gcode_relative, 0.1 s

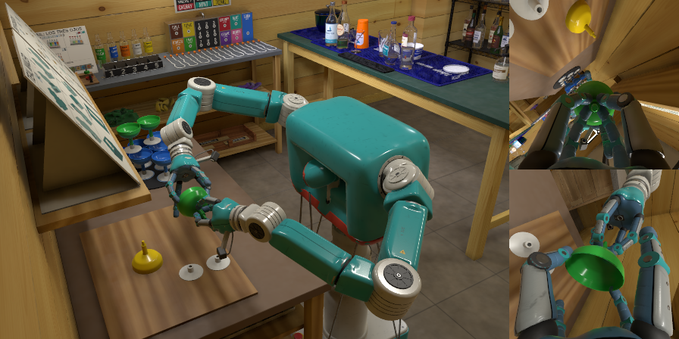R 530 11 218, 16 85 -50, 89 10 45, 76, tips 0 -47 123, 81 0 119, 0 42 123, -81 0 120. L 523 66 210, 40 -88 -27, 91 42 -1, 13, tips 0 14 122, 12 0 123, 0 -13 123, -14 0 123. Base. Camera 802 993 871, -37 -79 -49, -89 45 -5

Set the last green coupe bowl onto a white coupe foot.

T1 G91 G1 X0.0 Y0.0 Z0.0 A0.0 B0.0 C0.0 S61.9
T1 M100 (thumb) 0.0 -1.5 -0.3
T1 M100 (index) -1.2 0.0 0.3
T1 M100 (ring) 1.7 0.0 0.8
T2 G91 G1 X0.0 Y0.0 Z0.0 A0.0 B0.0 C0.0 S16.1
